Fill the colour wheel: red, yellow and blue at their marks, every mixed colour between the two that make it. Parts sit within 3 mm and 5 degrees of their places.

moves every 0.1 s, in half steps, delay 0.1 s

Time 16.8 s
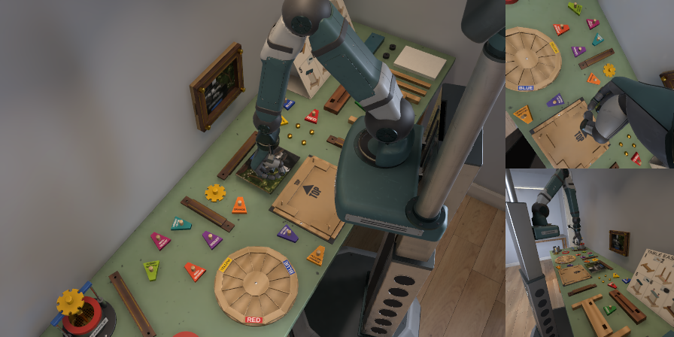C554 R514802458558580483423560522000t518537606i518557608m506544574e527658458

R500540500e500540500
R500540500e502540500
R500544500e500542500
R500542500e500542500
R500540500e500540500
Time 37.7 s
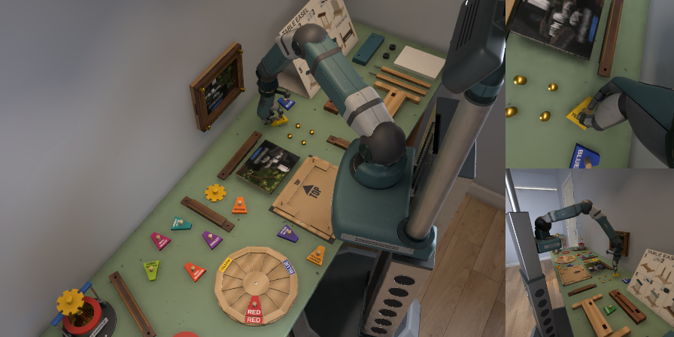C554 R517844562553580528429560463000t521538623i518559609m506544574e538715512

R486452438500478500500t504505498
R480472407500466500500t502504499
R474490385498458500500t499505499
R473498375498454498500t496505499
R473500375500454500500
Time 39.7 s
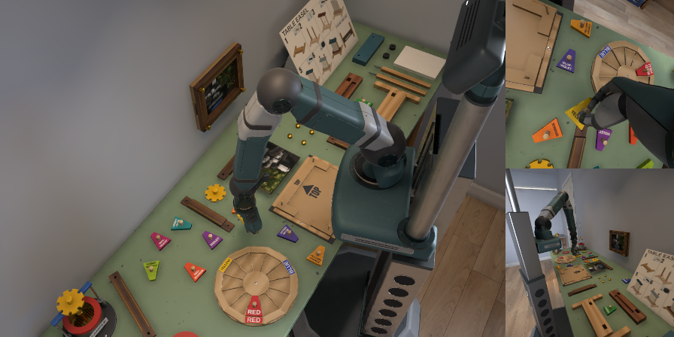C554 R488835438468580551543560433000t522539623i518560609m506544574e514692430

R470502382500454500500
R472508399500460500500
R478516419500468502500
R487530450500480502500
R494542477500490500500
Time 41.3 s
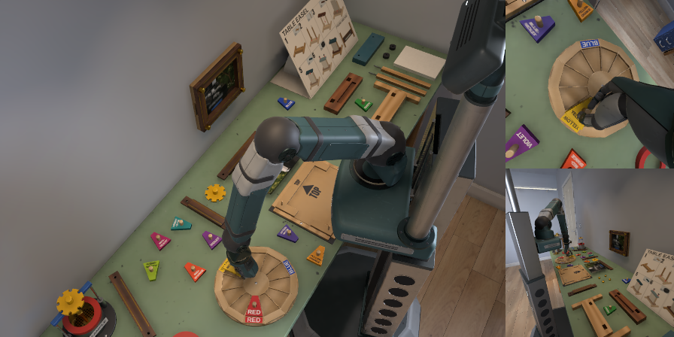C554 R480845408448580530570560461000t522539623i518560609m506544574e512702412

R500500498500486500500
R500500500
R500504502
R502508500
R502510500
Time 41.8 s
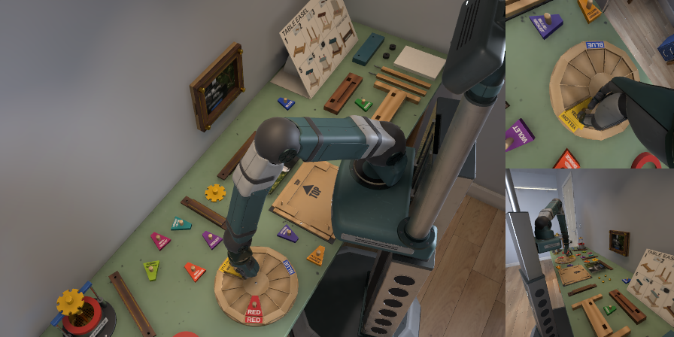C554 R480845407446580526572560465000t522539623i518560609m506544574e512702412

R502508498
R502508500
R500510502
R500510502
R500508502t501505498
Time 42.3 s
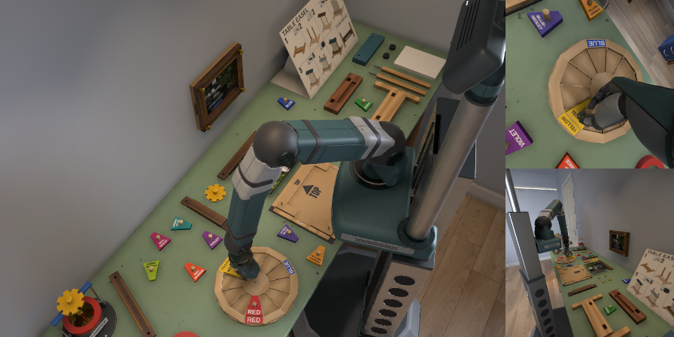C554 R480848407446580526572560465000t522539623i518559608m506544574e511705412

R498504502t502505498
hold
Rt502505498i500499500
hold
Rt500495501
Rt500496501
hold
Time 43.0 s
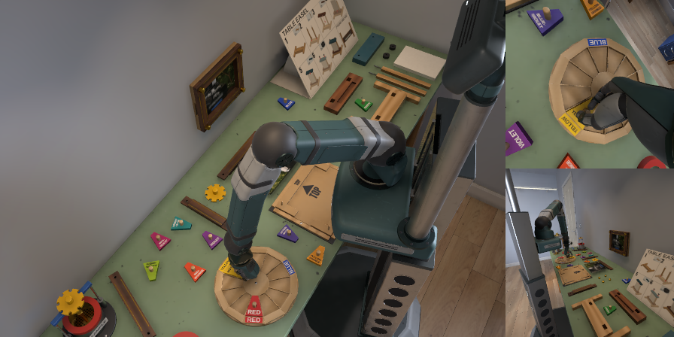C554 R480849408446580526572560465000t525538623i518558608m506544574e510705412

Rt499498500i500499500
Rt497499500
Rt497500500
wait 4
R500492500
R500478500
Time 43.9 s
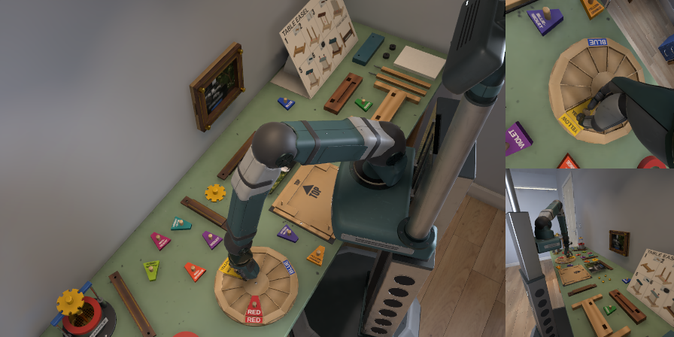C554 R480849408446580526572560465001t521535623i518558608m506544574e510705412

R502458504500502500500
R505444513500506500500
R510450537500516500500
R515470564500528500500
R520486593500540500500
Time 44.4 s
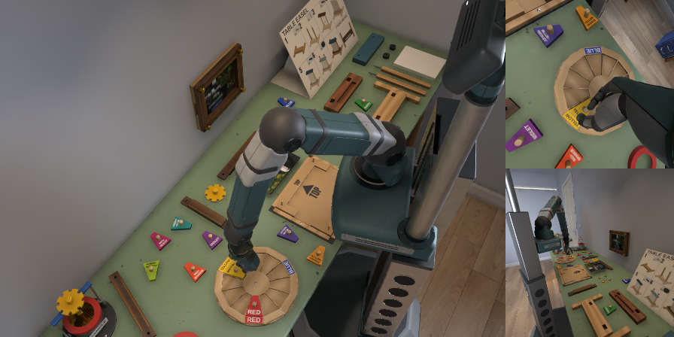C554 R482837413448580531568560459000t521535623i518558608m506544574e515694418

R526496613500550500500
R529500624500554500500
R531500626500556500500
R529500626500556500500
R529500626500554500500
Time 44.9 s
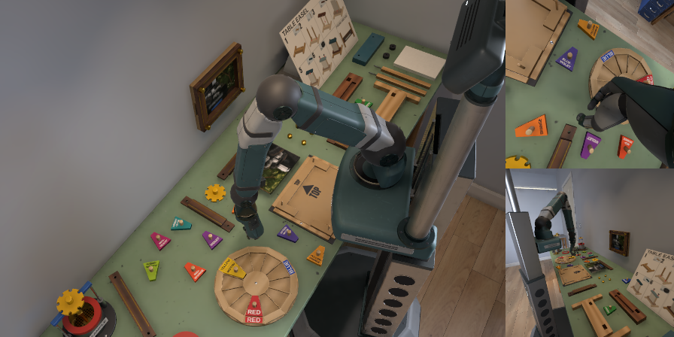C554 R489836442465580550545560434000t521535623i518558608m506544574e513692436

R527500625500554500500
R527500625500554498500
R527500627500556500500
R527500629500556500500
R527500629500554500500
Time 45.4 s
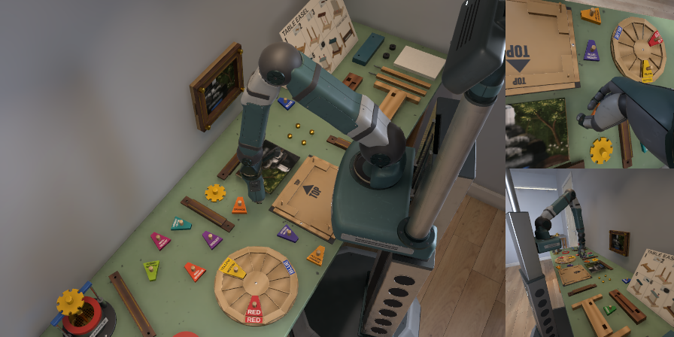C554 R499837481498580560502560420000t521535623i518558608m506544574e517692467

R527500629500554500500
R527500629500554500500
R526500631500554500500
R526498631500554500500
R526500631502556500500
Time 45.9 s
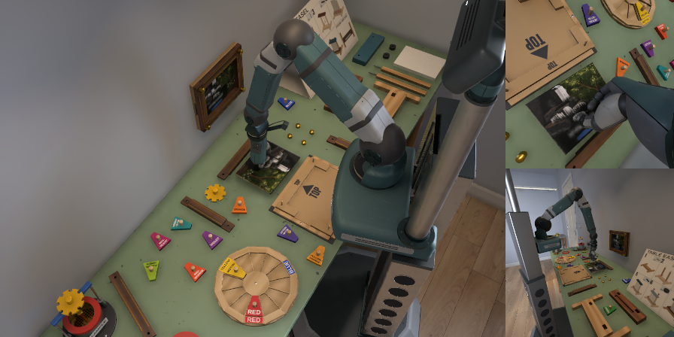C554 R507836516528580553463560429000t521535623i518558608m506544574e527696490

R526500633502556502500
R526500633502554500500
R528500634500554500500
R528500632500554500500
R528500632502554500500
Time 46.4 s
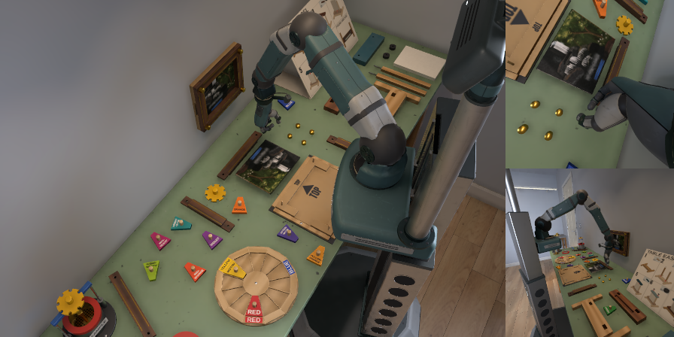C554 R515836548549580534435560454000t521535623i518558608m506544574e535705504

R528500632502554500500
R529502628502550500500
R528506620502546500500
R521520589502536500500
R512532556502524500500
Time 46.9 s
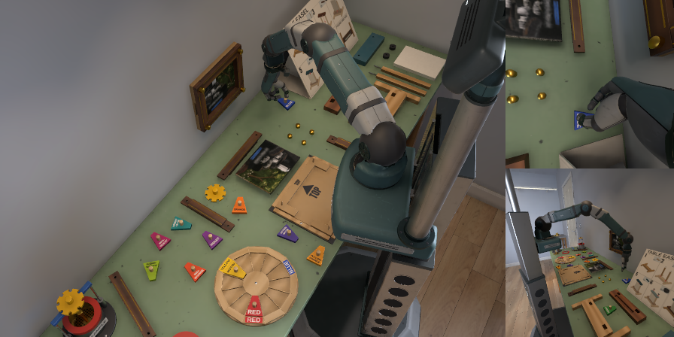C554 R524837581560580507421560490000t521535623i518558608m506544574e545726519

R503530528
R499522510502502500500
hold
R500504500
hold
